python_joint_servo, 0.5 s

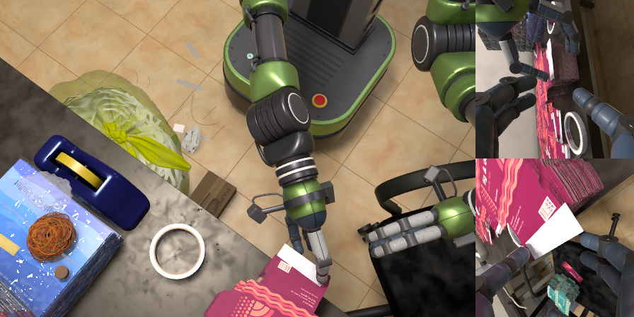R joints -41 45 51 42 -19 137, 684 359 66, 39 54 -74, -44 -60 -67, 55, tips 0 -37 146, 12 35 146, -12 36 146. L joints 40 22 99 33 -109 -61, 610 428 99, 77 -56 -31, -25 17 -95, 39, tips 0 29 145, 12 -27 146, -12 -27 147. Torso joints 433. Camera 842 321 836, -27 -20 -94, -60 80 1
right.servo_j([-0.711, 0.784, 0.898, 0.740, -0.338, 2.398])
right.gripper.move(0.055)
right.move_thumb(0.000, -0.037, 0.146)
right.move_index(0.012, 0.035, 0.146)
right.move_middle(-0.012, 0.036, 0.146)
left.servo_j([0.705, 0.389, 1.728, 0.580, -1.910, -1.068])
left.gripper.move(0.039)
left.move_thumb(0.000, 0.029, 0.145)
left.move_index(0.012, -0.027, 0.146)
left.move_middle(-0.012, -0.027, 0.147)
torso.move(0.433)

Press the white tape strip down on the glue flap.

right.servo_j([-0.711, 0.785, 0.944, 0.658, -0.374, 2.485])
right.move_thumb(0.000, -0.036, 0.145)
right.move_index(0.012, 0.036, 0.146)
left.move_thumb(0.000, 0.028, 0.145)
left.move_middle(-0.012, -0.028, 0.147)
